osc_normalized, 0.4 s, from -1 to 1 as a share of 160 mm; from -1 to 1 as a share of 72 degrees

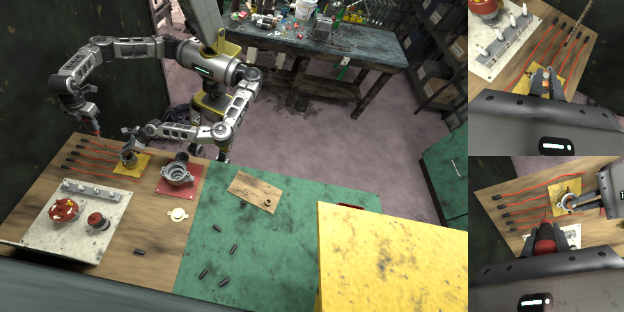R 560 -249 271, 0 0 -100, -29 96 0, 29. L 532 -157 139, 46 -60 -66, -79 -61 0, 13. Base. Camera 835 490 996, -52 -19 -83, -47 88 9

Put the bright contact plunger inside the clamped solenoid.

[0.000, 0.000, 0.000, 0.000, 0.000, 0.000, 1.00, 0.003, -0.003, -0.158, 0.000, 0.000, 0.000, 1.00, 0.000, 0.000, 0.000]
